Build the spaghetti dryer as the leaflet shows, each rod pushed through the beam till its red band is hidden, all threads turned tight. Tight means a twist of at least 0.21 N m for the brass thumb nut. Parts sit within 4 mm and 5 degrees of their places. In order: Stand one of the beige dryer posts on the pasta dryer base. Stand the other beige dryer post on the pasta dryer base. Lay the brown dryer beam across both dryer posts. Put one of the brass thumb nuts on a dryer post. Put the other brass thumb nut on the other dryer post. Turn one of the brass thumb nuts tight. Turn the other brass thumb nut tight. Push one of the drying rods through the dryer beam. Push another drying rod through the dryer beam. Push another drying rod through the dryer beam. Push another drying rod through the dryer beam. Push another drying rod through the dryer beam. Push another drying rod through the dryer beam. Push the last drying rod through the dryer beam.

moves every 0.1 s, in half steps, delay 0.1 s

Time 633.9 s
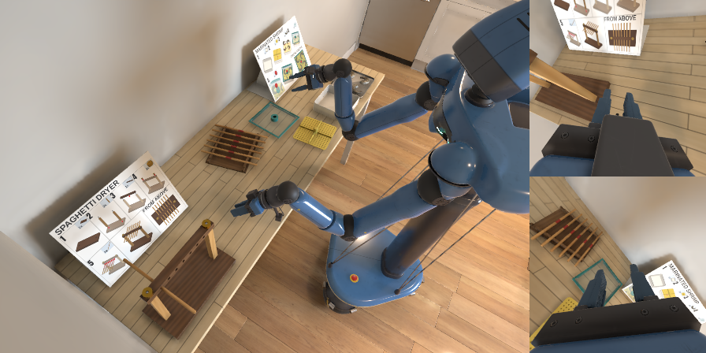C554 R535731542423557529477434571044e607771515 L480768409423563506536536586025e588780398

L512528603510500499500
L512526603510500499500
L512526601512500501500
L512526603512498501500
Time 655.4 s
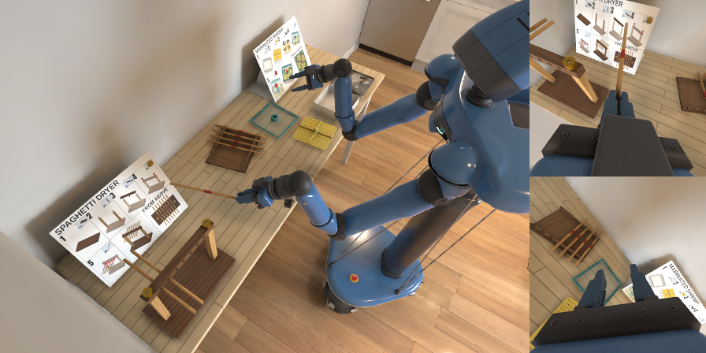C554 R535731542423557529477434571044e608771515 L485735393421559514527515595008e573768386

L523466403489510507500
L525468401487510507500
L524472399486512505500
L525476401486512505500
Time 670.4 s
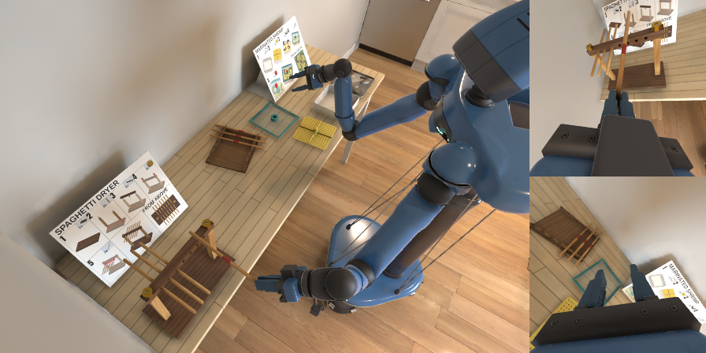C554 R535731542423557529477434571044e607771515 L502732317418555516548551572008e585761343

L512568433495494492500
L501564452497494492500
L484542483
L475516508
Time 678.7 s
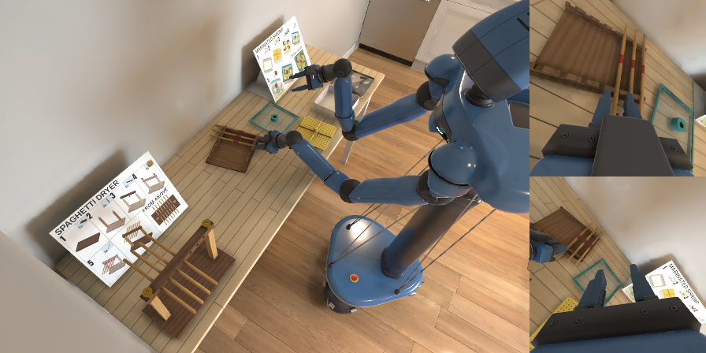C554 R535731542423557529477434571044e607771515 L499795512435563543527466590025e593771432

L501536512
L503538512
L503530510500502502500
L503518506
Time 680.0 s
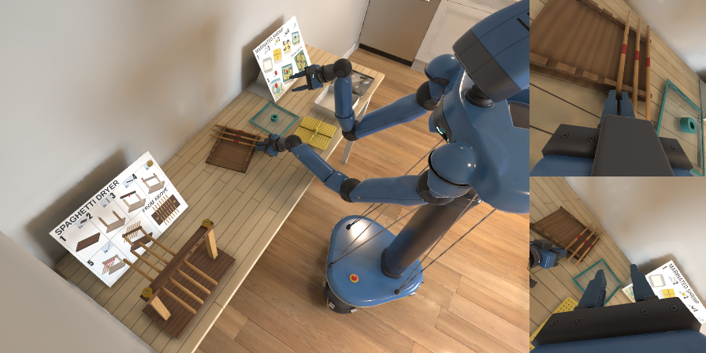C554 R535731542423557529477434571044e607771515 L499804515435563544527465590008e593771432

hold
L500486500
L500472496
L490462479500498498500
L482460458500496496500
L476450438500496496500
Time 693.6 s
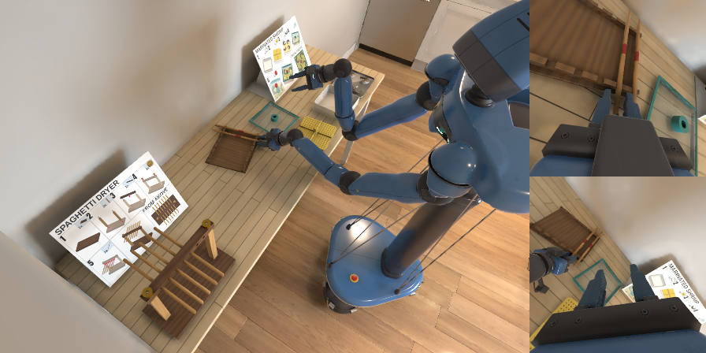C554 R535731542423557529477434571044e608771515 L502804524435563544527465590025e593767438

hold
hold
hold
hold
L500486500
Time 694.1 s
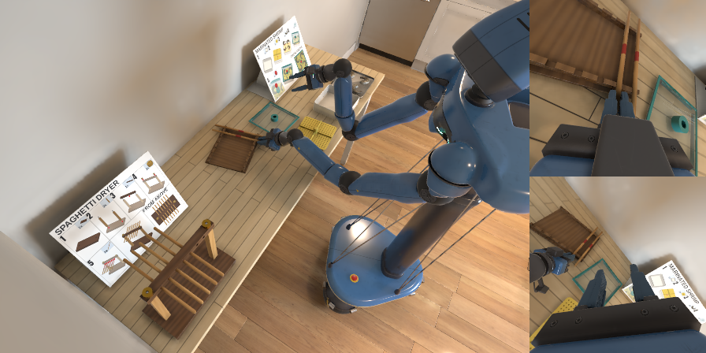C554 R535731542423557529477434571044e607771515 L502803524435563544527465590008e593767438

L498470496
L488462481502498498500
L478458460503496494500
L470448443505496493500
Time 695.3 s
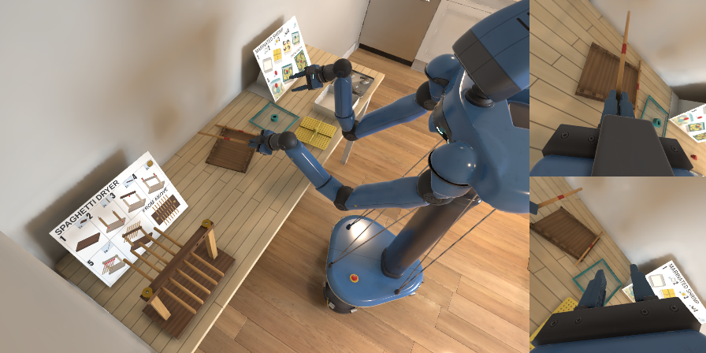C554 R535731542423557528477434571044e608771515 L492764483441562551526454585008e585772421

L510436415503508506500
L514438414501508506500
L518440414499510508500
L520442412497510510500
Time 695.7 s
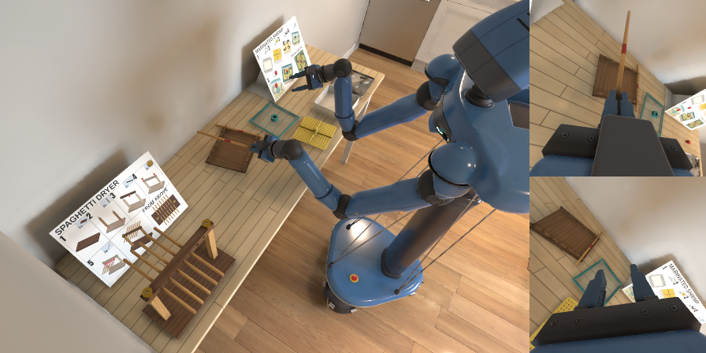C554 R535731542423557528477434571044e608771515 L496751464441559555534456583008e583773412

L524446411497508512500
L525448409495508513500
L525450407493506515500
L525454407491504515500
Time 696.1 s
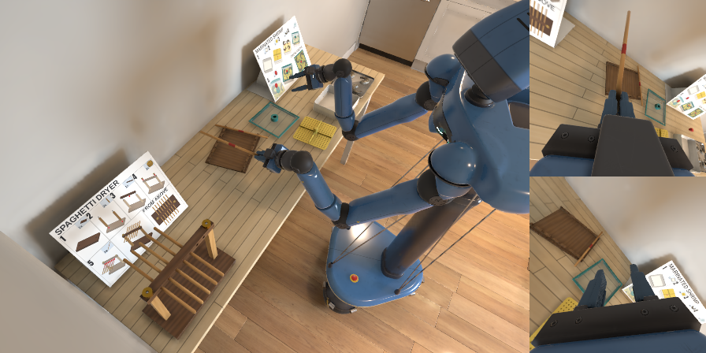C554 R535731542423557528477434571044e608771515 L501740444438555556543464583008e581774403

L525458405489504515500
L523460401488502517500
L522464399488500517500
L520468398486498517500
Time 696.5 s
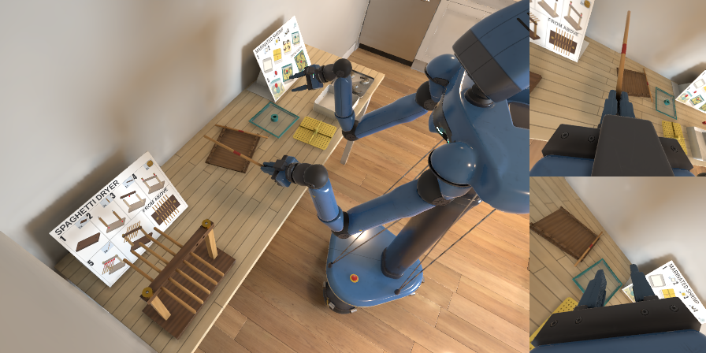C554 R535731542423557528477434571044e608771515 L506732425433552553548475584008e580774392

L518470396484496518500
L516472394484494518500
L514476392481492516500
L510482391479492514500
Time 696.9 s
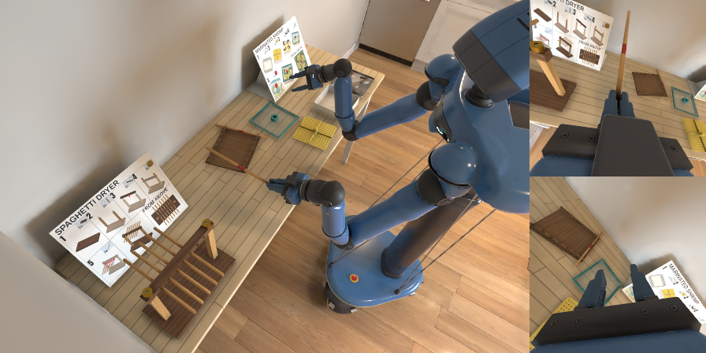C554 R535731542423557528477434571044e608771515 L510726401424549544546493588008e580774380

L507486389479492514500
L505490389479492512500
L503494389479492510500
L503500389476492506500
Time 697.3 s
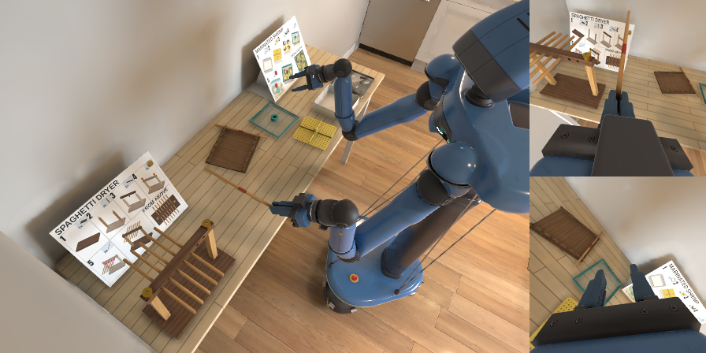C554 R535731542423557528477434571044e608771515 L511724374417548530541514590008e582772368

L503506389474494504500
L504514391476496504500
L504522393476498502500
L504530395474502499500
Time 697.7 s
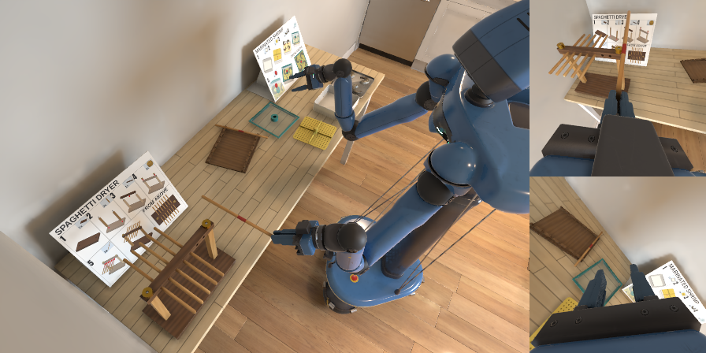C554 R535731542423557528477434571044e608771515 L512727352416550520539529587008e587772358

L506534397476504498500
L506540399476504496500
L505546403476506496500
L496550418480508496500
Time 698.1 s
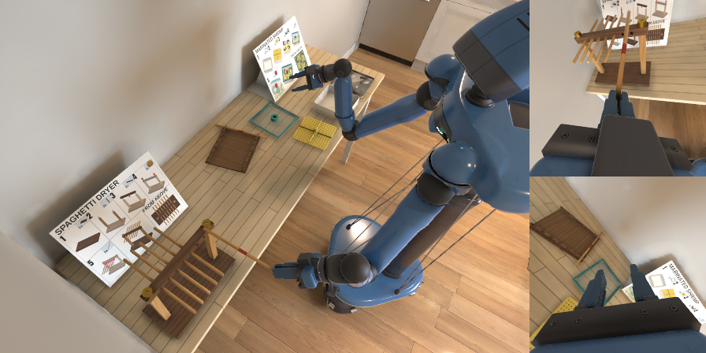C554 R535731542423557529477434571044e608771515 L513738328418556514544545577008e592772351

L488550437482508496500
L477534472487504495500
L470512505
L479502514
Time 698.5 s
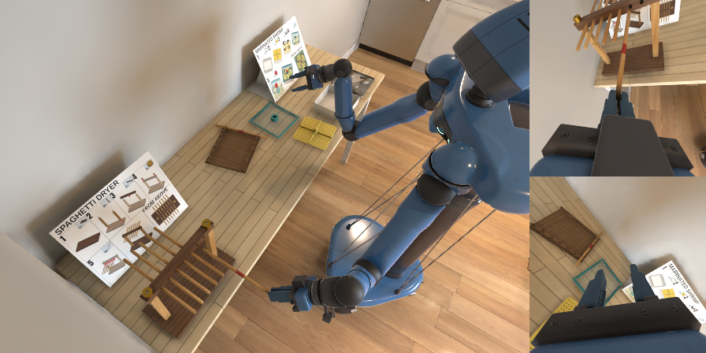C554 R535731542423557529477434571044e608771515 L509744322420559513548549573008e592771350

hold
L500498502
hold
hold
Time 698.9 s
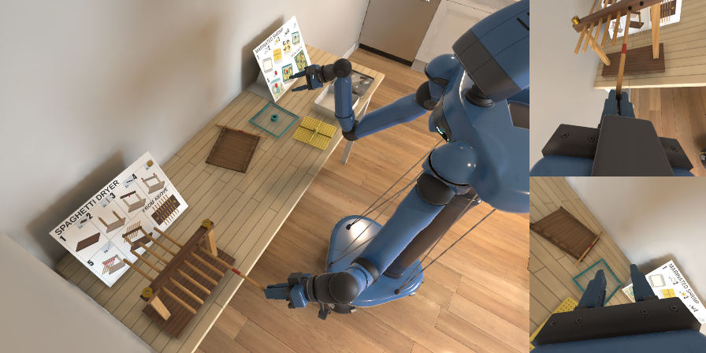C554 R535731542423557529477434571044e607771515 L508744323420559512548550573008e592771351

L494498505500502502500
L487496511
L485498513
L485498511
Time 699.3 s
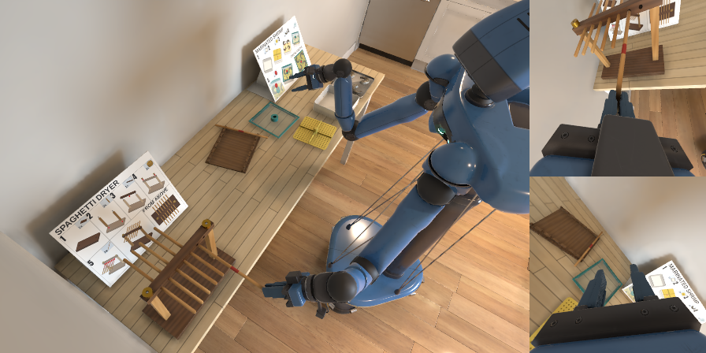C554 R535731542423557529477434571044e608771515 L505744325420558513548550572008e591771351

L487498509
L487498509
hold
hold
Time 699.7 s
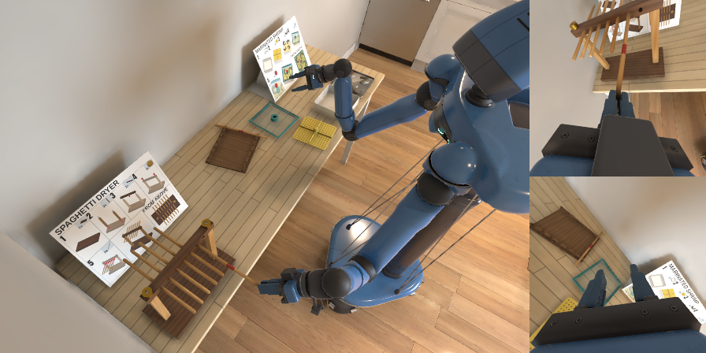C554 R535731542423557529477434571044e608771515 L503743327420558513548550572008e589771352

hold
L483500512
L464500524
L453500531
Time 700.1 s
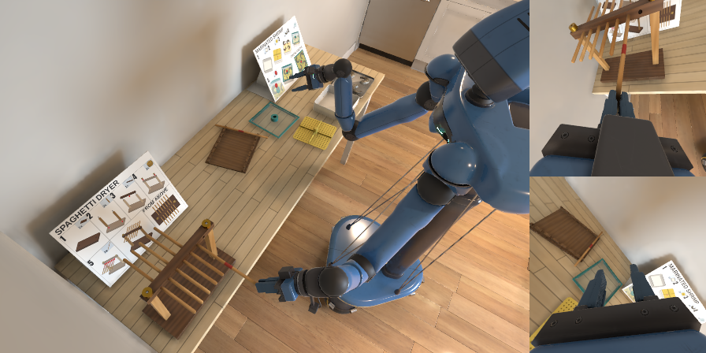C554 R535731542423557529477434571044e608771515 L498744330420558513548550572008e587770354

L451498533
L451498533
L451500533
L451500533
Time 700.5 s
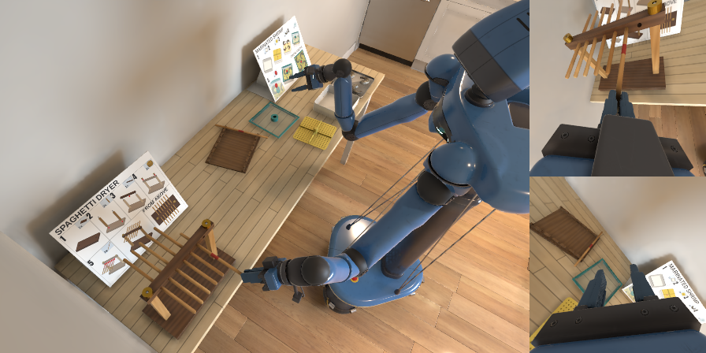C554 R535731542423557529477434571044e607771515 L488744337420558513548550572008e581768358

L451500533
L451500533
L453498531
L462498526
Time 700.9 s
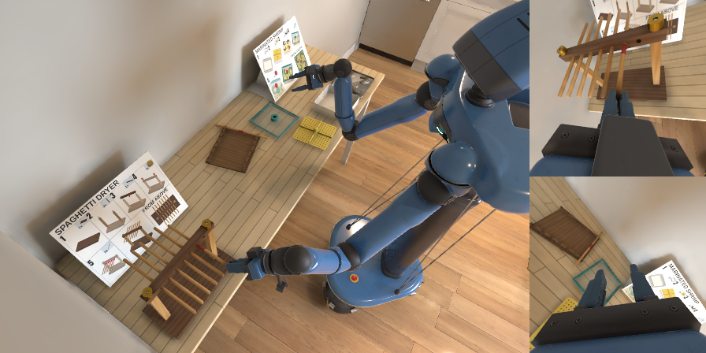C554 R535731542423557529477434571044e608771515 L477744344420558513548550572008e576765362

L474500519
L487498509
L496498502
hold
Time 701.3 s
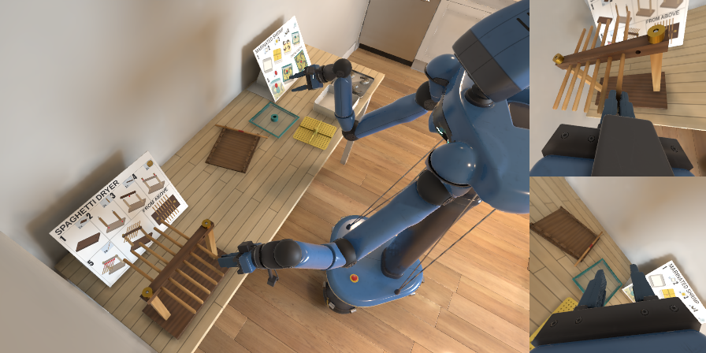C554 R535731542423557529477434571044e607771515 L473744346420558513548550572008e574763363

hold
L500500500500500500510
hold
L502498500
hold
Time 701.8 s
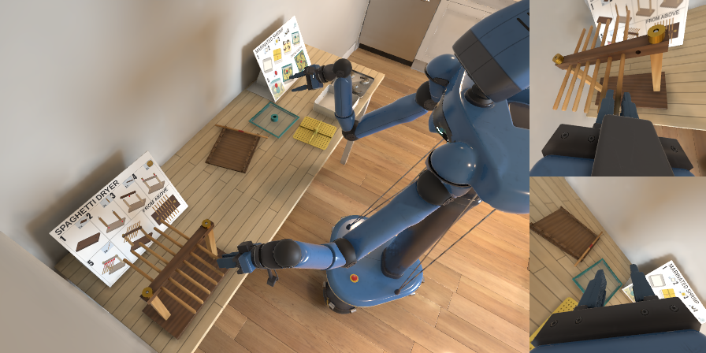C554 R535731542423557529477434571044e608771515 L473744346420558513548550572018e574763363

L508490501
L523470506
L530462523502500500500
L527470554508500497500
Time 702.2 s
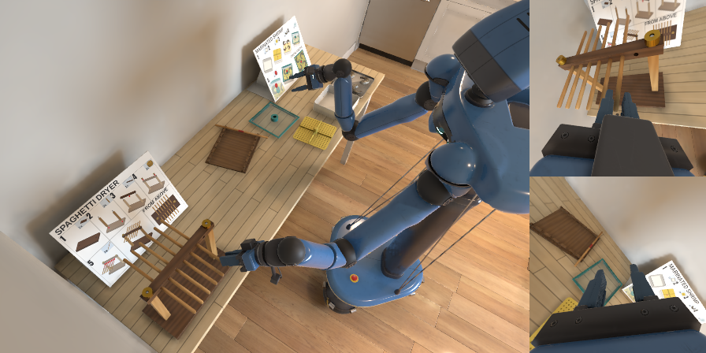C554 R535731542423557529477434571044e607771515 L477739349420558513548549573018e574763363

L518490581514502495500
L505510598518504494500
L498526607517504492500
L498532607517502490500
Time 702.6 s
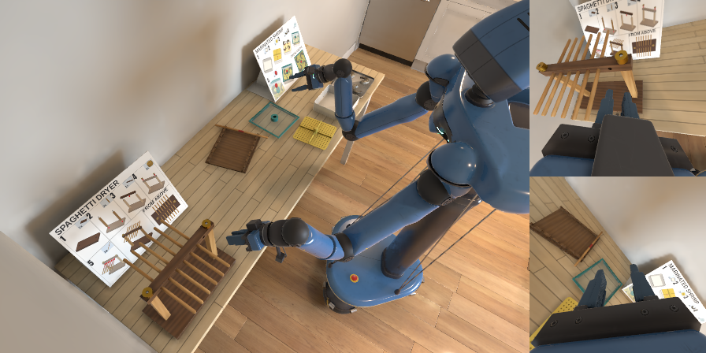C554 R535731542423557529477434571044e608771515 L479740369423560522551538577018e573766371

L500534604517502490507
L502534604517504492500
L506534606517504492500
L508536606515502490500
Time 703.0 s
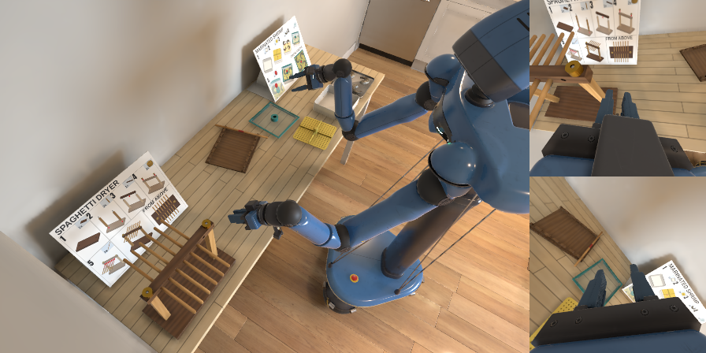C554 R535731542423557529477434571044e607771515 L479748392427561531555524580018e576770382

L508534604515502489500
L512534603515504489500
L514534603513504489500
L516534603513502489500
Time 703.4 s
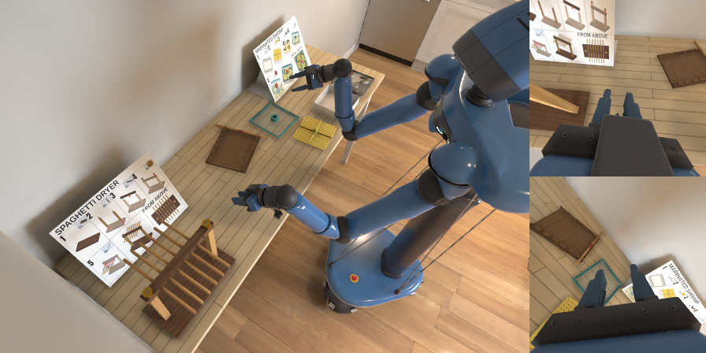C554 R535731542423557529477434571044e607771515 L482757419434564540558509581025e579773392

L518532603511502491500
L518532603511502491500
L520532603511500489500
L520530603509498489500
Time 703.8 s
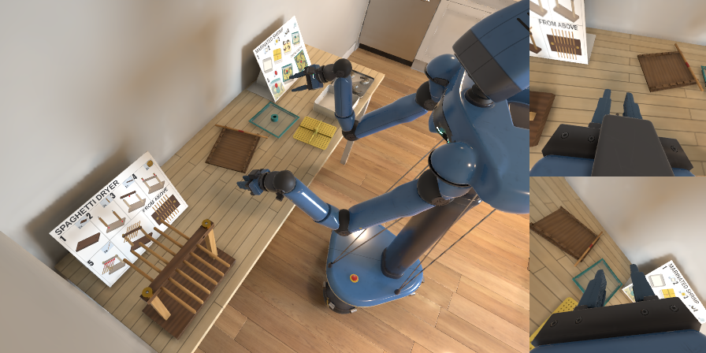C554 R535731542423557529477434571044e607771515 L486764441439566545558498581025e582775401

L520530603509498489500
L520530603509496489500
L518530601509494489500
L518530601509494491500
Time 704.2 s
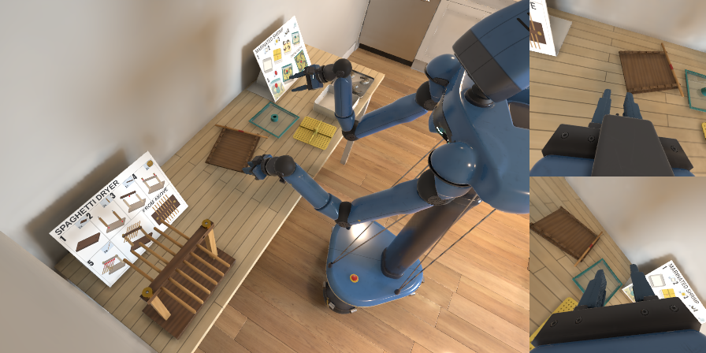C554 R535731542423557529477434571044e607771515 L490771464443567547555488583025e585775410

L518530601509492491500
L516530601507490491500
L516530601507486493500
L516530601509484493500
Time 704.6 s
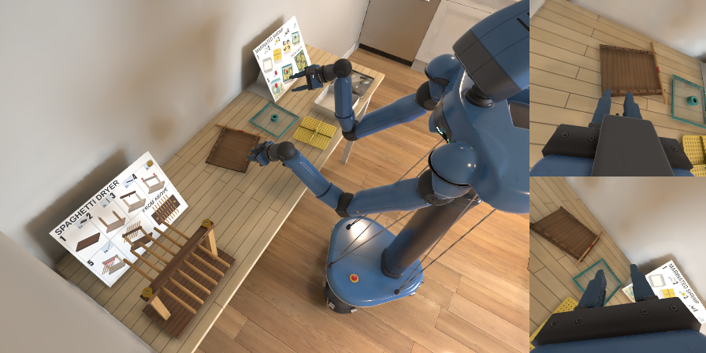C554 R535731542423557529477434571044e607771515 L494778487443568546546479587025e587773420

L516528599510484495500
L518530599508484497500
L520528601510484497500
L522528598510484499500
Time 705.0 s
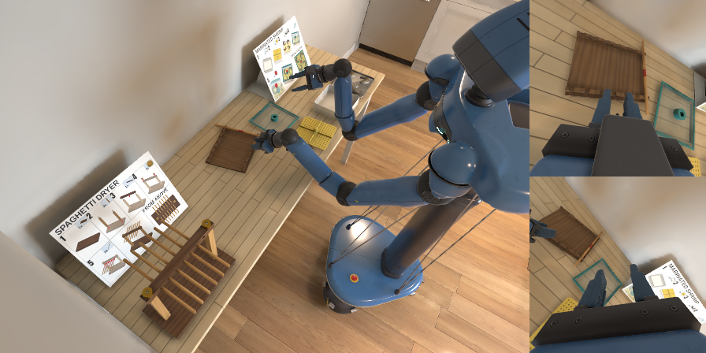C554 R535731542423557529477434571044e607771515 L498785509440567544534472590025e589769431

L525530594510486501500
L529532590510490501500
L527532574508492501500
L519532550506496501500
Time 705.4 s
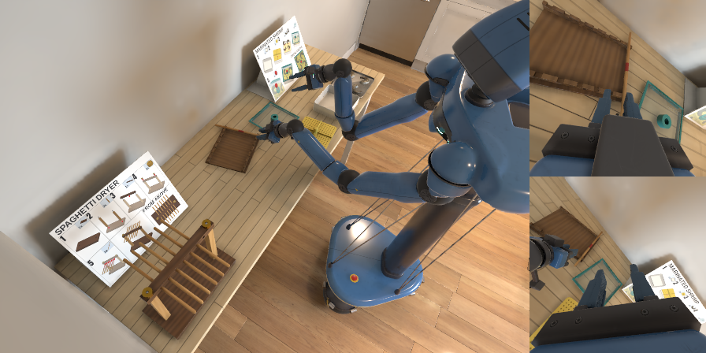C554 R535731542423557529477434571044e607771515 L503791526436564543527467590025e592764441

L510524525504498502500
L505510508
hold
hold
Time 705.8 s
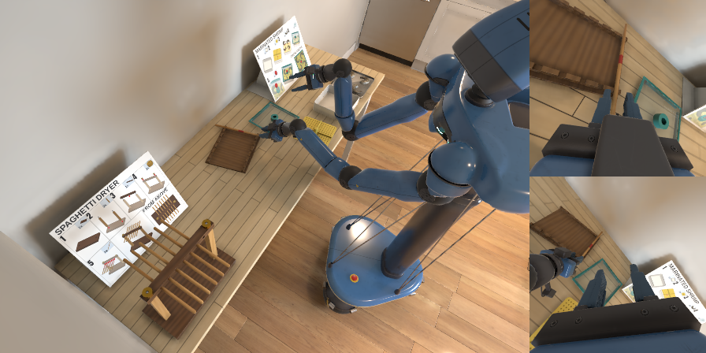C554 R535731542423557529477434571044e607771515 L504795530435563543527466590025e593764442

hold
hold
L499518506
L499538512
L503540512
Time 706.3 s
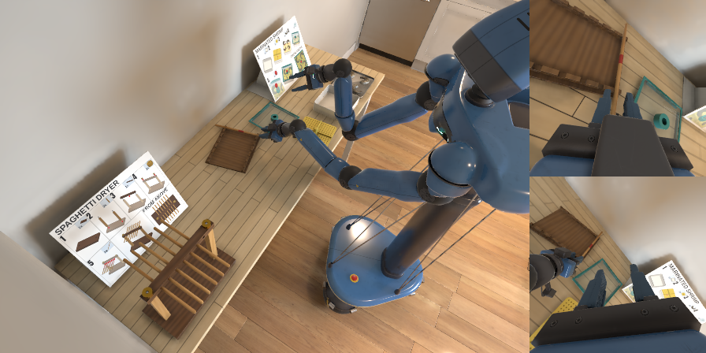C554 R535731542423557529477434571044e608771515 L504799531435563543527466590025e592762443

L503530510
L503516506
L502504502
hold
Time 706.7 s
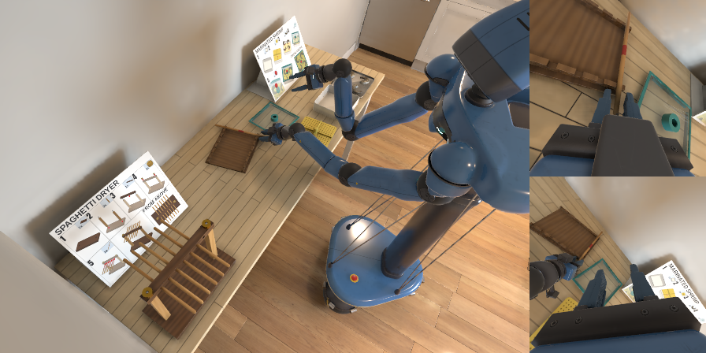C554 R535731542423557529477434571044e607771515 L505803532435563543527466590025e592761444

L500500500500502500474
hold
hold
hold
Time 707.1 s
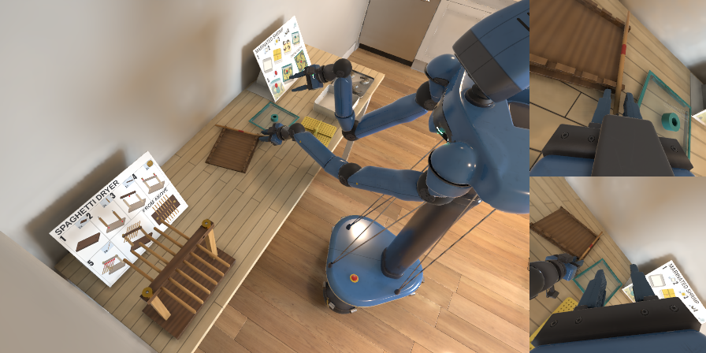C554 R535731542423557529477434571044e608771515 L505803532436563544528466590025e592761444

hold
hold
hold
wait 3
L502486500
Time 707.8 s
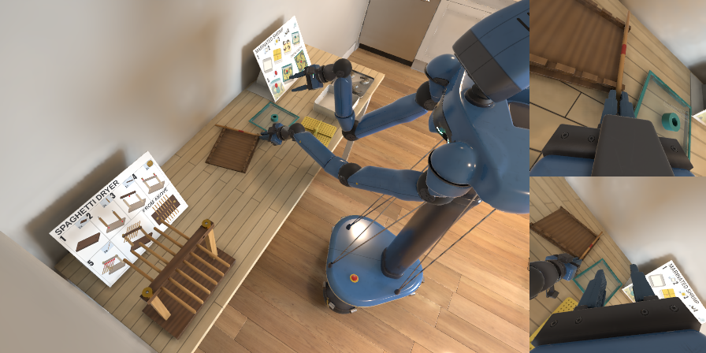C554 R535731542423557529477434571044e607771515 L505803532436563544528466590008e592761444

L498470496500498500500
L486462481500496500500
L470456465502494500500
L461448448502494500500
